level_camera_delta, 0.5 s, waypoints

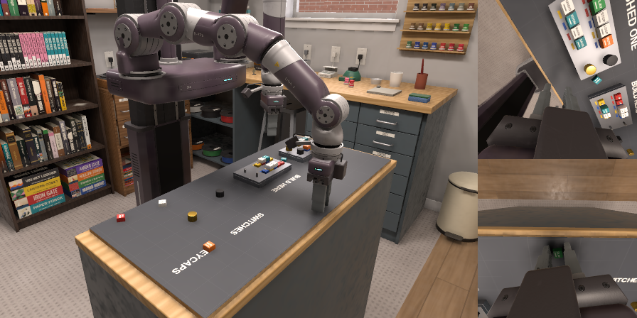R 196 413 700, 1 100 0, -49 0 -87, 27. L 106 357 1071, 0 100 0, 19 0 -98, 27. Base. Camera 1283, 0 40 92, 100 -1 0

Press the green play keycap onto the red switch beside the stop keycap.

R500500500500500500473 L500500500 B500500500
